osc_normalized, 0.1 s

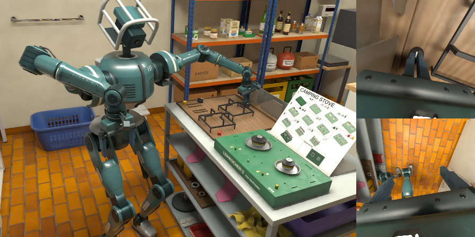R 389 -304 1036, 0 0 -100, 0 -100 0, 110. L 227 775 862, 4 18 -98, -22 -96 -19, 8. Base. Camera 1228 -849 1662, -63 63 -45, 69 72 4

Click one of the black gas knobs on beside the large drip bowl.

[0.000, 0.000, 0.000, 0.000, 0.000, 0.000, -1.00, 0.005, 0.002, 0.011, 0.000, 0.000, 0.000, 1.00, 0.000, 0.000, 0.000]
